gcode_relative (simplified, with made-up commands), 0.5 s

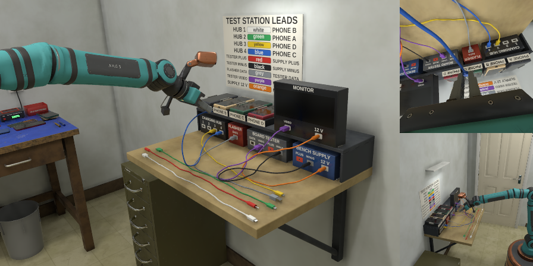R 878 98 183, 76 -5 -65, 7 100 0, 11. Camera 67 -878 535, 59 74 -33, 77 -64 -7

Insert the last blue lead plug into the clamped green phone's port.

G91 G1 X62.2 Y0.7 Z-2.5 A0.0 B0.0 C0.0 S0.0
